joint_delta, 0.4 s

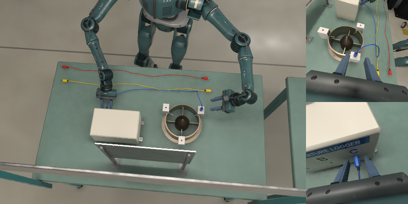R joints 72 22 -88 65 45 -42 -133, 702 -106 58, 70 17 -70, 23 -97 0, 40. L joints 87 62 -84 44 -48 94 89, 530 461 207, 17 -69 -71, -97 -25 1, 40. Torso joints 441. Base. Camera 1127 389 1691, -32 -15 -94, -34 94 -3

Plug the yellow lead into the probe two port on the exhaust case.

R504515502529494487511500 L510500501501496507507500 B500500500
